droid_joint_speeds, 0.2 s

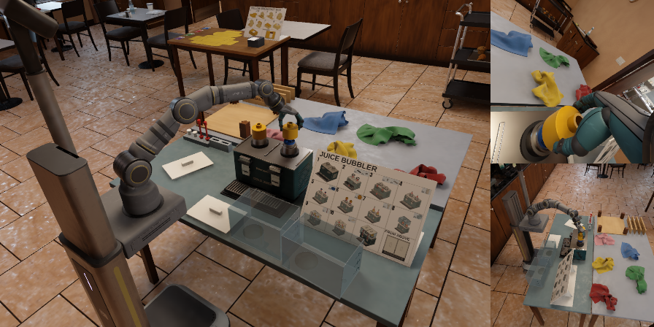R joints 13 51 -21 46 4 50 22, 638 -263 291, 0 1 -100, 71 -70 -1, 55, tips 12 7 105, 18 75 105, 3 76 105. Torso joints 574. Base. Camera -487 -956 1005, 64 53 -55, 60 -79 -7

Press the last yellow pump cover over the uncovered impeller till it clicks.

[-0.02, 0.05, 0.01, 0.22, 0.01, -0.23, 0.02, 0.50, 0.000, 0.000, 0.000, 0.000, 0.000, 0.000, 0.000, 0.000, 0.000, 0.000, 0.000, 0.000, 0.00]
